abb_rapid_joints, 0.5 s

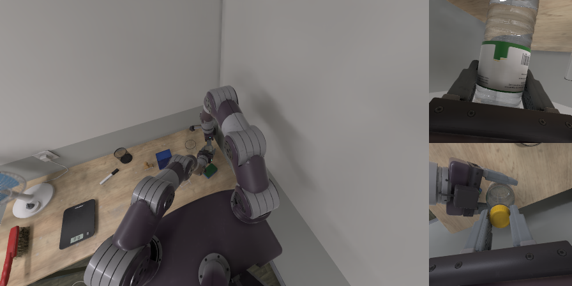R joints 3 45 24 81 0 29 100, 501 -210 215, 1 0 -100, 97 -22 1, 30. L joints -42 85 26 53 0 -49 0, 511 -218 103, 67 -61 -42, 67 74 0, 63. Torso joints 899. Camera 8 -31 964, 52 -23 -83, -41 -91 0
T_ROB_R: MoveAbsJ [2.7,45.2,24.3,81.1,0.3,28.6,100.1], vmax, fine, tool0;
T_ROB_R: g_MoveTo 30.2;
T_ROB_L: MoveAbsJ [-42.2,84.8,26.1,52.9,0.3,-48.9,0.0], vmax, fine, tool0;
T_ROB_L: g_MoveTo 63.3;
Set_torso [899.3];

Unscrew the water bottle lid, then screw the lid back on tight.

T_ROB_R: MoveAbsJ [2.6,45.1,24.4,80.9,-0.1,28.9,41.3], vmax, fine, tool0;
T_ROB_R: g_MoveTo 0.0;
T_ROB_L: MoveAbsJ [-42.2,84.9,25.9,52.8,0.2,-48.3,-0.1], vmax, fine, tool0;
T_ROB_L: g_MoveTo 56.6;
